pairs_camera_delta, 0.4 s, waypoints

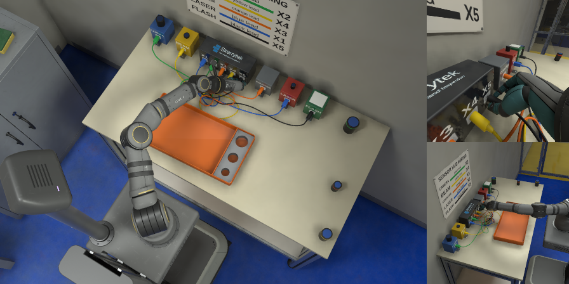R 102 -237 1758, 28 -30 91, 92 36 -16, 7, tips 12 26 104, 13 54 106, 6 38 52. Base. Camera 1619, -3 -34 -94

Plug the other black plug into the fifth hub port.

position x=-4 y=+10 z=-4 grip=+8 thumb thumb_x=+1 thumb_y=-7 thumb_z=+0 index index_x=+0 index_y=+4 index_z=+0 middle middle_x=+0 middle_y=-2 middle_z=+9
